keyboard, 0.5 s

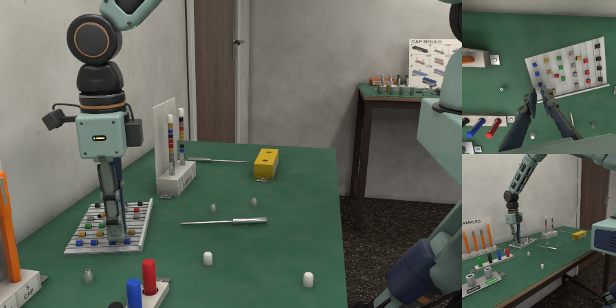R -180 297 605, 2 100 0, -9 0 100, 14. Base. Camera 340, 0 29 96, 100 0 0

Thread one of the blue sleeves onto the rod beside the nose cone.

> a10 f2 s3 j1
